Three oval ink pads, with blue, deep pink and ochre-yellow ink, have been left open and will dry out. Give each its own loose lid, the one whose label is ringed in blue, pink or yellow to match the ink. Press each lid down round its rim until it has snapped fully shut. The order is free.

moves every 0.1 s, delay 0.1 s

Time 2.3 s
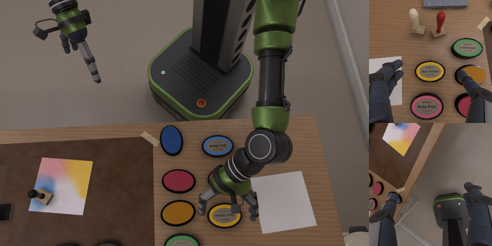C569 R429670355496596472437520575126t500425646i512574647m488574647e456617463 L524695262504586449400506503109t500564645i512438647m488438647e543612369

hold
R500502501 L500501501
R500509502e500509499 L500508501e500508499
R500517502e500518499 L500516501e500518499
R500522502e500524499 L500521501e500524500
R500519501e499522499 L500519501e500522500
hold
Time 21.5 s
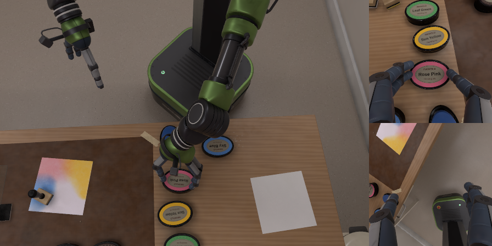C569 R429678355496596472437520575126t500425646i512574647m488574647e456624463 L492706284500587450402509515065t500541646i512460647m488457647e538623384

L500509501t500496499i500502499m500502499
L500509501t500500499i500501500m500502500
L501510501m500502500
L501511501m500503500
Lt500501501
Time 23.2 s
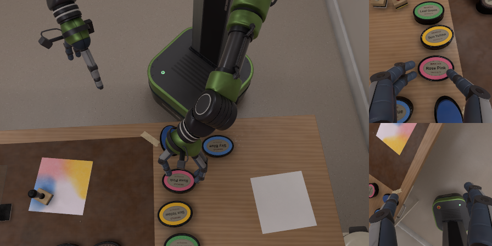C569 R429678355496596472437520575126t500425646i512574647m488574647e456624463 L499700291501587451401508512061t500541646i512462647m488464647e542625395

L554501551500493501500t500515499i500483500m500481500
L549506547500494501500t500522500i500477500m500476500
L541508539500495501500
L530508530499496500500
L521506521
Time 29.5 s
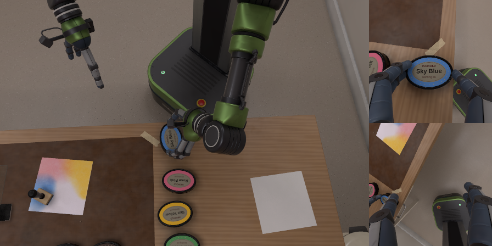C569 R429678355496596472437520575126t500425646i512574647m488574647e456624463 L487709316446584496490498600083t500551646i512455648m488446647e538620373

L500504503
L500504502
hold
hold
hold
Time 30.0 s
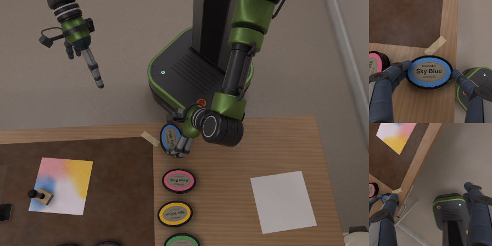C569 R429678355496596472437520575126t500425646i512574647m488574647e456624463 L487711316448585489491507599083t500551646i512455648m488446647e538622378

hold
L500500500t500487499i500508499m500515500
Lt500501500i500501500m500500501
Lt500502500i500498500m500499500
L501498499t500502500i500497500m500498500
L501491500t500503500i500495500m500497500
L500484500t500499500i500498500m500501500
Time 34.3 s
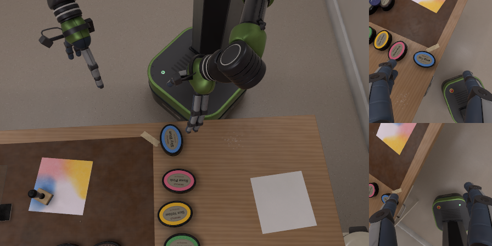C569 R429678355496596472437520575126t500425646i512574647m488574647e456624463 L494680328459587474459508591126t500575645i512426646m488426646e547626411

hold
hold
hold
hold
hold
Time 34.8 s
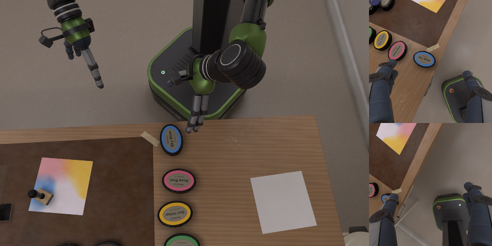C569 R429678355496596472437520575126t500425646i512574647m488574647e456624463 L494680328459587474459508591126t500575645i512426646m488426646e547626411

done
